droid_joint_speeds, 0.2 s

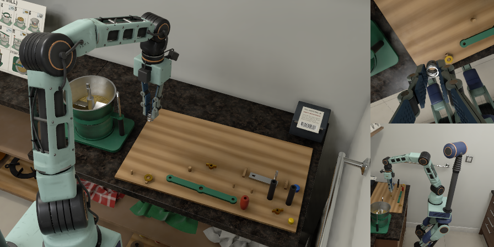R joints -35 26 -48 95 18 76 -9, 478 -13 1049, -13 0 -99, -16 -99 2, 19. Torso joints 337. Base. Camera -432 -477 2013, 66 25 -71, 38 -92 2

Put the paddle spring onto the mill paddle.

[-0.26, 0.09, 0.18, -0.38, -0.03, 0.31, 0.35, 1.00, 0.000, 0.000, 0.000, 0.00]
